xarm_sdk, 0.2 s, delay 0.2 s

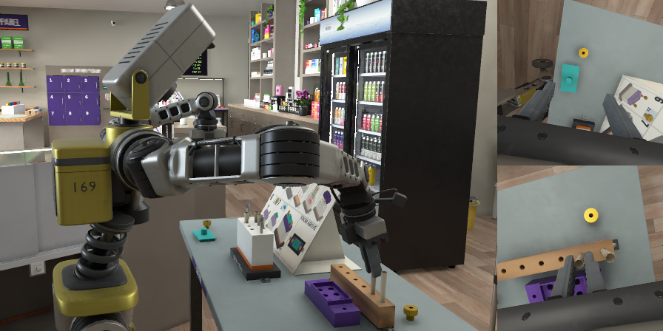R 478 -325 106, 29 -5 -96, -16 -99 0, 15. L 350 378 222, 0 0 -100, 99 -16 0, 72. Base. Camera -147 -1109 479, 39 91 -16, 92 -40 1
right.set_servo_cartesian([478.2, -325.1, 105.8, 180.0, -17.2, -9.2])
right.set_gripper_position(118)
left.set_servo_cartesian([350.0, 378.3, 222.4, 179.9, 0.1, 80.6])
left.set_gripper_position(555)
base.move(0.0, 0.0, 0.0)

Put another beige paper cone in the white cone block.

right.set_servo_cartesian([478.2, -325.1, 106.0, 180.0, -17.2, -9.2])
right.set_gripper_position(68)
left.set_servo_cartesian([350.2, 378.1, 222.6, 179.9, 0.0, 80.6])
